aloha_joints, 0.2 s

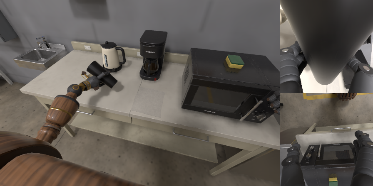R joints -3 147 115 -37 66 105, 436 -370 400, 0 0 -100, 0 100 0, 126, tips 0 -75 145, 23 74 147, 0 74 147, -23 74 147. L joints 15 34 77 -88 32 -94, 731 420 130, 92 -34 -20, -3 -57 82, 67, tips 0 44 144, 23 -39 146, 0 -40 146, -23 -41 146. Torso joints 838. Camera 129 20 663, 68 17 -71, 25 -97 0
[0.268, 0.601, 1.352, -1.539, 0.554, -1.635, 0.53, 0.000, 0.044, 0.144, 0.023, -0.039, 0.146, 0.000, -0.040, 0.146, -0.023, -0.041, 0.146, -0.056, 2.560, 2.006, -0.643, 1.157, 1.827, 1.00, 0.000, -0.075, 0.145, 0.023, 0.074, 0.147, 0.000, 0.074, 0.147, -0.023, 0.074, 0.147, 0.838]

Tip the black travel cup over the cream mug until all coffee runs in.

[0.266, 0.602, 1.361, -1.549, 0.553, -1.623, 0.42, 0.000, 0.008, 0.135, 0.023, -0.018, 0.142, 0.000, -0.017, 0.142, -0.023, -0.018, 0.142, -0.054, 2.557, 2.007, -0.645, 1.158, 1.828, 1.00, 0.000, -0.075, 0.145, 0.023, 0.074, 0.147, 0.000, 0.074, 0.147, -0.023, 0.074, 0.147, 0.838]
